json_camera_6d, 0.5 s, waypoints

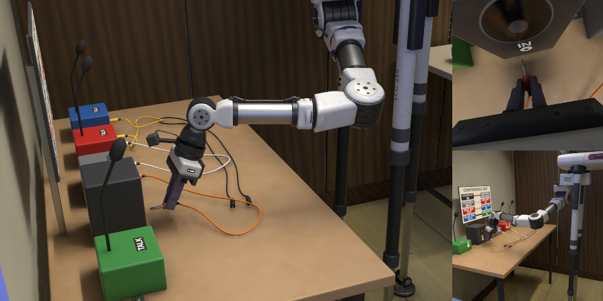R -130 119 1353, -34 90 27, -30 -38 88, 13. Base. Camera 703, -5 -91 -41
{"arm": {"position": [-0.130, 0.119, 1.353], "rotation": [-0.890, -0.220, -0.399, -0.299, -0.376, 0.877], "gripper": 0.013}, "base": [0.000, 0.000, 0.000]}

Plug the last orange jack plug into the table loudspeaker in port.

{"arm": {"position": [-0.135, 0.119, 1.355], "rotation": [-0.890, -0.222, -0.397, -0.298, -0.376, 0.878], "gripper": 0.000}, "base": [0.000, 0.000, 0.000]}
